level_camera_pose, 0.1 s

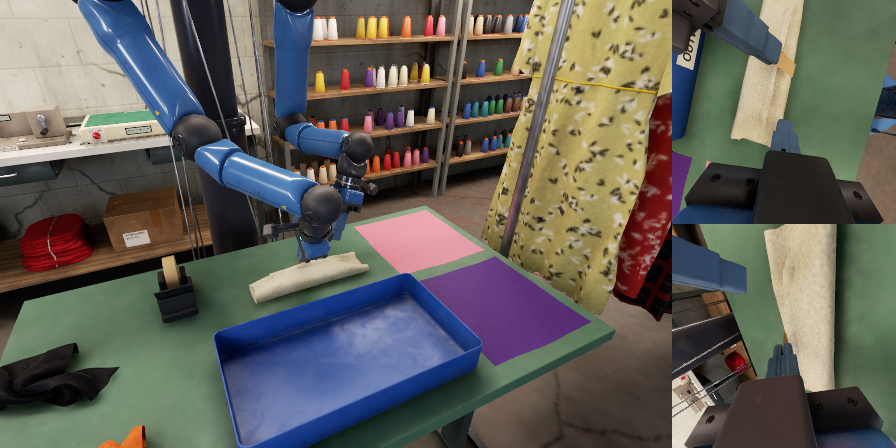R -79 484 718, -23 83 51, 35 56 -75, 2. L -7 481 802, -26 91 -32, -48 17 86, 0. Base. Camera 548, 0 49 87, 100 1 0
R480621430477583551535556425002 L498620451474591468452517586000 B500500500

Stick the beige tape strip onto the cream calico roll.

R480622429476582552534557426003 L498620451474591468452517586001
